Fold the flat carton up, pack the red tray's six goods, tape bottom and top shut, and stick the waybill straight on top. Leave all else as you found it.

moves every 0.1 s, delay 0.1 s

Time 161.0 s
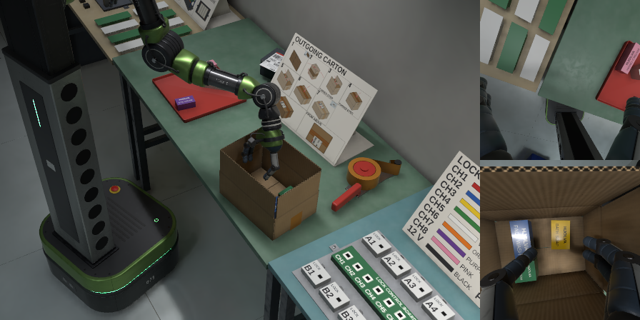C544 R515837604470595491437488576070t500456645i512543646m488543647e441772654 L392829807524597507575486436126t500603627i512398629m488397629e336774734

R481460550504535486500
R473475566506545481500
R469486575508552479500
R469497577510555479500
R470508578511557480500
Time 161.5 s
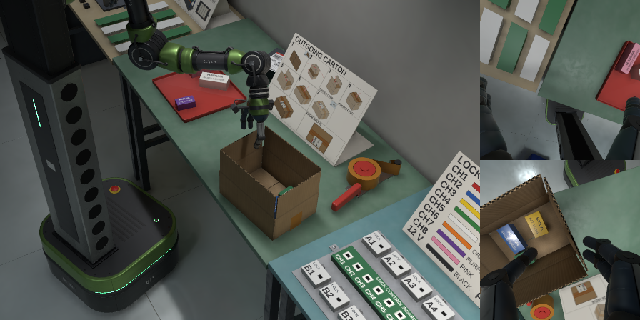C544 R508824627493599508482491598070t500456645i512543646m488543647e423774662 L392829807524597507575486436126t500603627i512398629m488397629e336774734

R472519576513557483500
R473527575514556486500
R473533573514556490500
R470536571515557494500
R467537570514558498500
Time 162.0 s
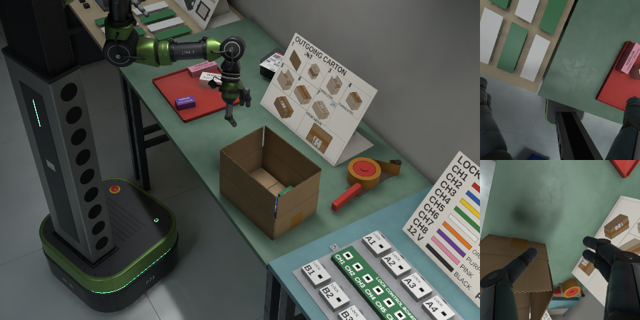C544 R499833659527595516552471580070t500456645i512543646m488543647e406773662 L392829807524597507575486436126t500603627i512398629m488397629e336774734

R463535569513561501500
R458531567511562505500
R452527565510564508500
R447523563510564510500
R443518562509564512500
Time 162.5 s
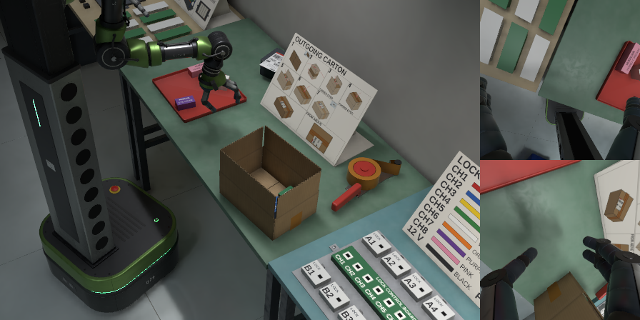C544 R484846687535594503593465507070t500456645i512543646m488543647e402772655 L392829807524597507575486436126t500603627i512398629m488397629e336774734

R439515560510564514500
R437512557511564515500
R435510553513564517500
R436507551514563519500
R446505540513552518500
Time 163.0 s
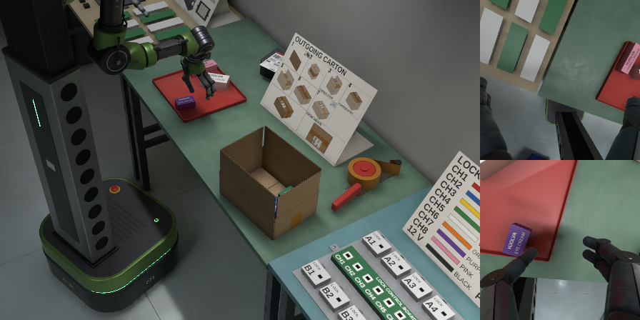C544 R461851711515599492566484426070t500456645i512543646m488543647e402771646 L392829807524597507575486436126t500603627i512398629m488397629e336774734

R465502525510533512500
hold
hold
hold
hold
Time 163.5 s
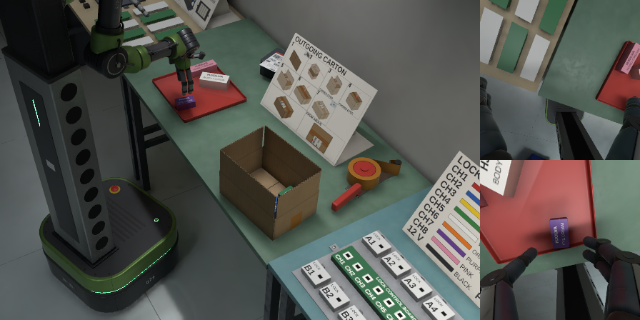C544 R449852720500600500535500406070t500456645i512543646m488543647e401770642 L392829807524597507575486436126t500603627i512398629m488397629e336774734

R500517501500501500500t500504500i500495500m500496500
R500532503t500505500m500495500
R500542503500501500500t500505500i500495500m500495500
R500541501t500505500i500495500m500495500
R500535499t500505500i500495500m500495500
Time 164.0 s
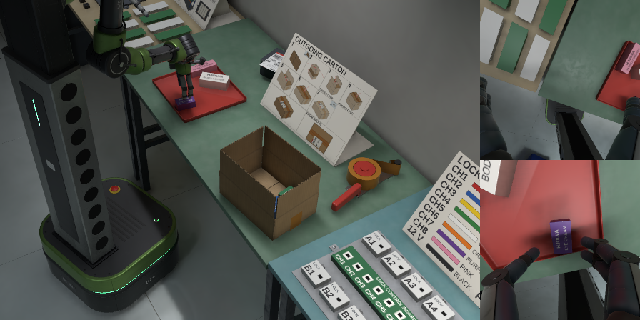C544 R449862721500600500534500406061t500461645i512538646m488538647e404771645 L392829807524597507575486436126t500603627i512398629m488397629e336774734

R500527499t500505500i500495500m500495500
R500517499t500505500i500495500m500495500
Rt500505500i500495500m500495500
R499503499t500505500i500496500m500495500
Rt500505500i500496500m500495500
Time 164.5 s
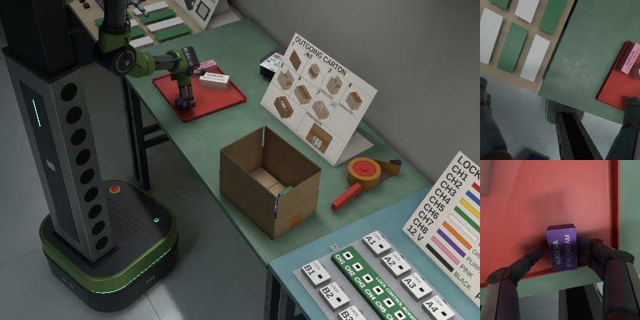C544 R449871721500600500534500406047t500468645i512531646m488532647e406772648 L392829807524597507575486436126t500603627i512398629m488397629e336774734

Rt500505500i500496500m500495500
Rt500505500i500496500m500495500
Rt500505500i500496500m500495500
R500497499t500501500i500500501m500499500
R500488499t500507498i500495499m500494498
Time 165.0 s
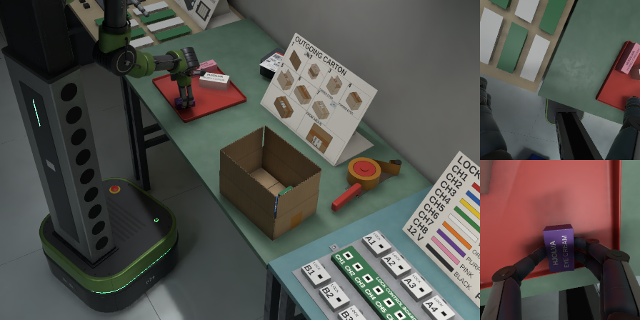C544 R449871721500600500534500406038t500473646i512528647m488527647e406772648 L392829807524597507575486436126t500603627i512398629m488397629e336774734

R502477497500497499500t500514495i500490497m500489496
R517472486497483494500t500519493i500485495m500485495
R535472472495465489500i500486496
R548475459493452485500m500485496
R554476451493445485500i500486496
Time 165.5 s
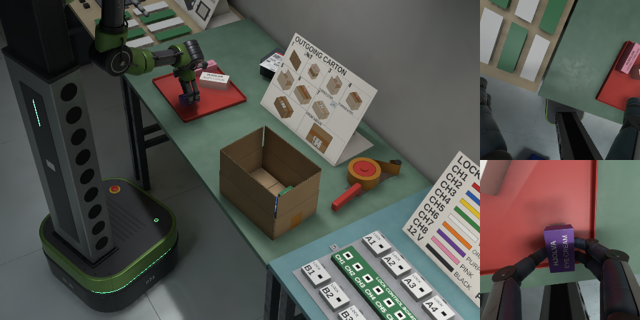C544 R458861714511599497560491420034t500475645i512526646m488526646e403772648 L392829807524597507575486436126t500603627i512398629m488397629e336774734

R554476447493443485500
R554475445494443486500
R551473443494442487500
R548471441495442487500
R544467440495443488500
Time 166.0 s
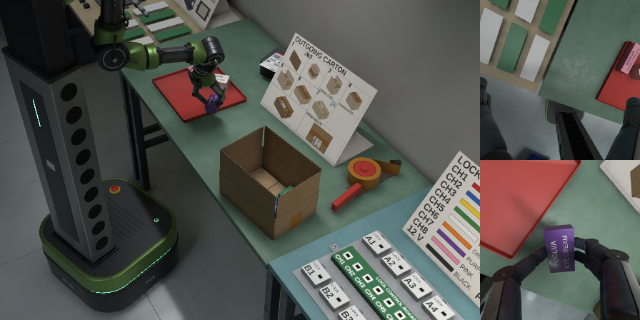C544 R481851692531595508595470489034t500475645i512526646m488526646e401772656 L392829807524597507575486436126t500603627i512398629m488397629e336774734

R542463440494444488500
R539459441493446488500
R537456441492448489500
R534454441490449490500
R532453441488450490500
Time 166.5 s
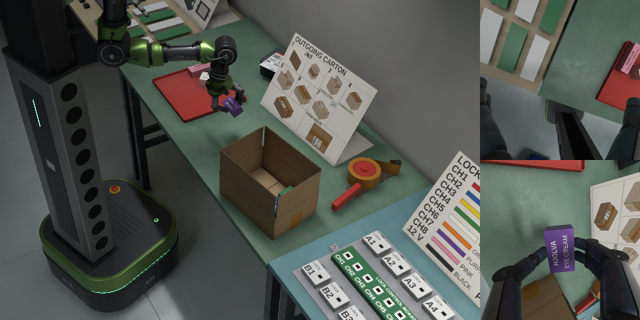C544 R497834668533591526570458558034t500475645i512526646m488526646e405773663 L392829807524597507575486436126t500603627i512398629m488397629e336774734

R530453439485449492500
R529456437483449493500
R530462434481447495500
R530470432479445498500
R531482429477443501500
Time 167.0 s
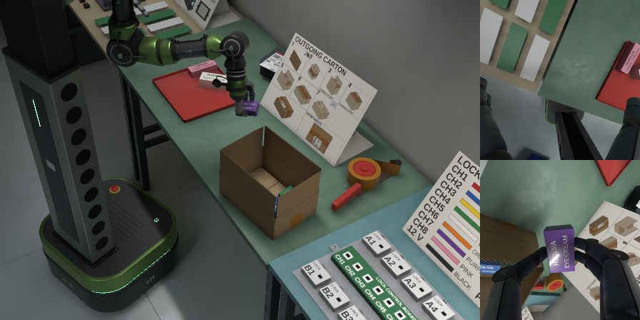C544 R509818643520594527507471596034t500475645i512526646m488526646e416774664 L392829807524597507575486436126t500603627i512398629m488397629e336774734

R532493428476444503500
R532503427476446505500
R531508431476451506500
R522507449482465505500
R512503471
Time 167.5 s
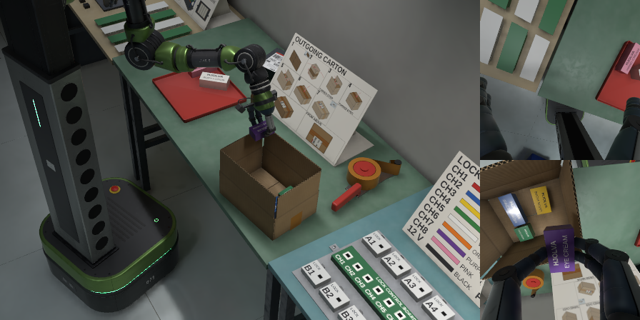C544 R520818615500600504441497581034t500475645i512526646m488526646e430774659 L392829807524597507575486436126t500603627i512398629m488397629e336774734

hold
hold
R499499499
hold
R500511499500500499500
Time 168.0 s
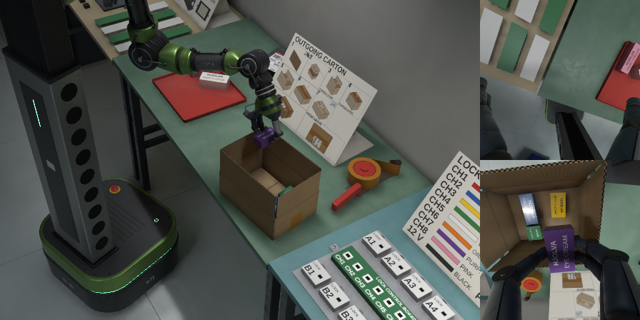C544 R521819613500600500436500577034t500475645i512526646m488526646e431773658 L392829807524597507575486436126t500603627i512398629m488397629e336774734

R501531498500499499500
R501551498
R502565500
R503572503
R506575506
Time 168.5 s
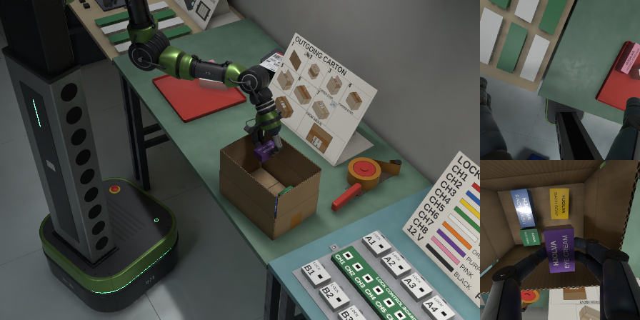C544 R523842613500600500436500577034t500475645i512526646m488526646e432773658 L392829807524597507575486436126t500603627i512398629m488397629e336774734

R506573507
R505569505
R501559503
R499546501
R499529500
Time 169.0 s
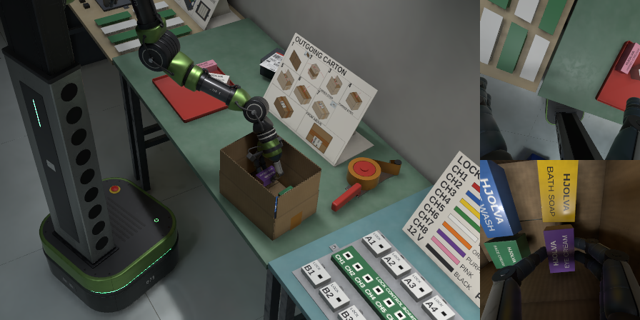C544 R525866614500600500436500577034t500475645i512526646m488526646e441772655 L392829807524597507575486436126t500603627i512398629m488397629e336774734

R499515500
hold
hold
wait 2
Rt500508498i500492498m500492498
Rt500501500i500499500m500499500
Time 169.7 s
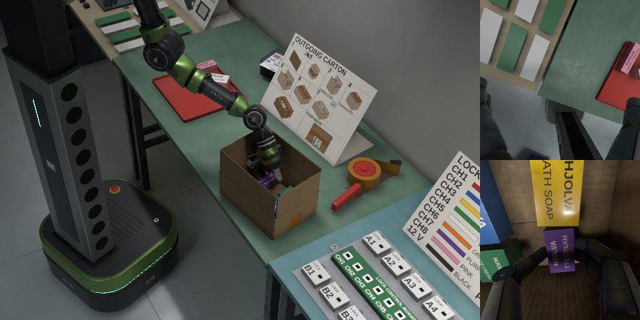C544 R525870614500600500436500577036t500474645i512527646m488527647e443771654 L392829807524597507575486436126t500603627i512398629m488397629e336774734

Rt500499500i500502500m500502500
Rt500498500i500503500m500503500
Rt500497500i500504500m500504500
Rt500491500i500508500m500507500
Rt500483500i500515500m500515500
Rt500481500i500516500m500517500
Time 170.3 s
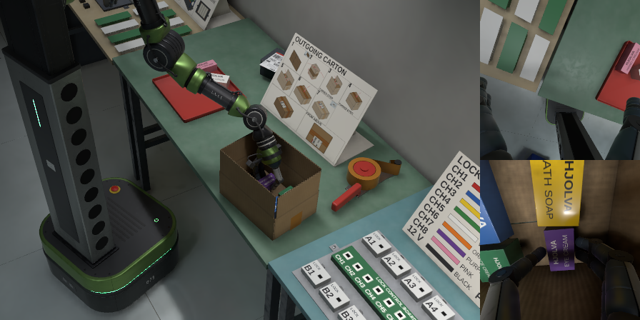C544 R525870614500600500436500577054t500465645i512536647m488535647e443771654 L392829807524597507575486436126t500603627i512398629m488397629e336774734

Ri500512500
Rt500493500
hold
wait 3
R499492500
R499479500
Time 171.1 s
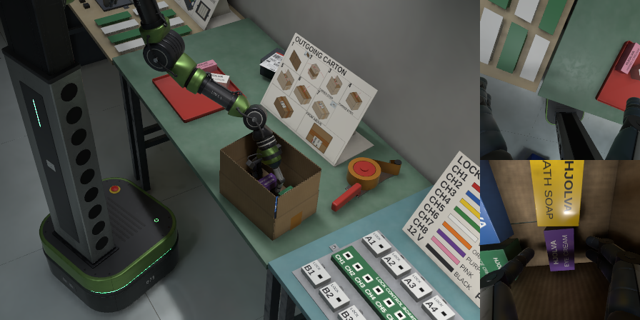C544 R525870614500600500436500577079t500451645i512547647m488548647e442771654 L392829807524597507575486436126t500603627i512398629m488397629e336774734

R499461497
R499443493
R500429489
R500422488
R500419488
